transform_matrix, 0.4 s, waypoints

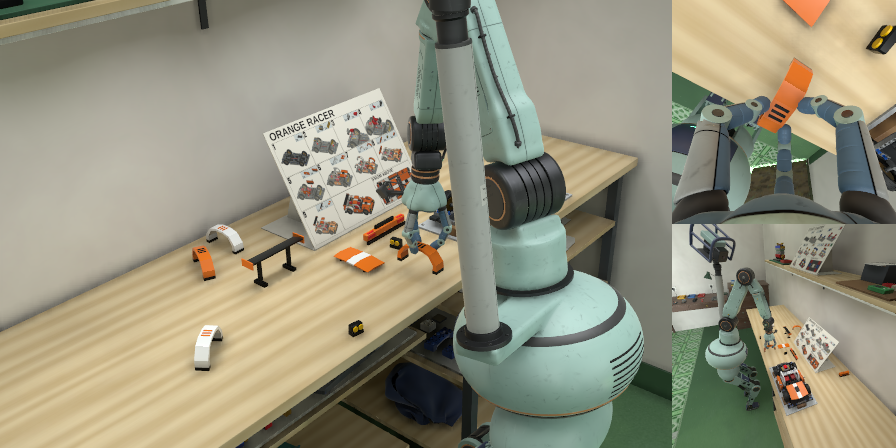R 258 -95 81, 0 7 -100, 3 -100 -7, 35, tips 0 -26 147, 21 13 146, -21 13 146. Base. Camera -700 1140 928, 63 -63 -45, -73 -68 -5
matrix: 1.000 0.029 0.000 0.258 0.029 -0.997 0.068 -0.095 0.002 -0.068 -0.998 0.081; gripper: 0.035; thumb: 0.000 -0.026 0.147; index: 0.021 0.013 0.146; middle: -0.021 0.013 0.146
base: 0.000 0.000 0.000

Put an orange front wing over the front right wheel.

matrix: 1.000 0.030 -0.003 0.258 0.030 -0.997 0.069 -0.095 -0.001 -0.069 -0.998 0.088; gripper: 0.020; thumb: 0.000 -0.021 0.145; index: 0.021 0.010 0.145; middle: -0.021 0.009 0.146
